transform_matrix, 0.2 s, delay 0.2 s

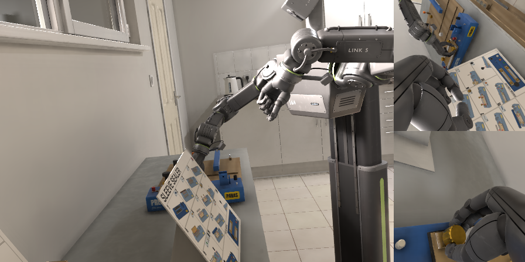R 486 -205 84, -1 0 -100, 95 32 -1, 17, tips 10 25 104, 20 54 105, 5 54 105, -8 34 48, -18 34 43. L 471 268 368, 57 -2 -82, 34 92 21, 0, tips 15 -31 91, 16 -48 92, 6 -37 62, -8 -34 56, -18 -33 50. Base. Camera 1009 1031 535, -40 -90 -18, -90 42 -13
right matrix: -0.320 0.947 -0.005 0.486 0.947 0.320 -0.001 -0.205 0.001 -0.005 -1.000 0.084; gripper: 0.017; thumb: 0.010 0.025 0.104; index: 0.020 0.054 0.105; middle: 0.005 0.054 0.105; ring: -0.008 0.034 0.048; little: -0.018 0.034 0.043
left matrix: -0.749 0.338 0.570 0.471 0.397 0.918 -0.023 0.268 -0.531 0.209 -0.821 0.368; gripper: 0.000; thumb: 0.015 -0.031 0.091; index: 0.016 -0.048 0.092; middle: 0.006 -0.037 0.062; ring: -0.008 -0.034 0.056; little: -0.018 -0.033 0.050
base: 0.000 0.000 0.000

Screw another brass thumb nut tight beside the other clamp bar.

right matrix: -0.360 0.933 -0.003 0.488 0.933 0.360 0.000 -0.204 0.001 -0.003 -1.000 0.086; gripper: 0.019; thumb: 0.010 0.023 0.104; index: 0.020 0.056 0.105; middle: 0.005 0.055 0.105; ring: -0.009 0.034 0.048
left matrix: -0.748 0.338 0.572 0.471 0.397 0.918 -0.023 0.269 -0.532 0.210 -0.820 0.367; middle: 0.006 -0.037 0.063; ring: -0.009 -0.034 0.056
